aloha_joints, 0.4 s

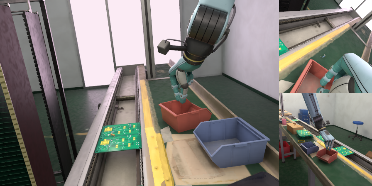R joints -40 34 18 118 110 -50 -41, 618 296 85, 0 0 -100, 89 -45 0, 0, tips 15 34 124, 17 53 125, 6 44 67, -10 42 59, -21 40 54. Torso joints 566. Camera 272 809 302, 68 -67 -30, -72 -69 -10
[-0.705, 0.596, 0.315, 2.063, 1.914, -0.879, -0.710, 0.00, 0.015, 0.034, 0.124, 0.017, 0.053, 0.125, 0.006, 0.044, 0.067, -0.010, 0.042, 0.059, -0.021, 0.040, 0.054, 0.566]

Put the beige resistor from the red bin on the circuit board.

[-0.709, 0.616, 0.324, 2.007, 1.940, -0.904, -0.748, 0.00, 0.015, 0.039, 0.123, 0.017, 0.048, 0.124, 0.006, 0.044, 0.067, -0.011, 0.042, 0.059, -0.021, 0.040, 0.054, 0.566]
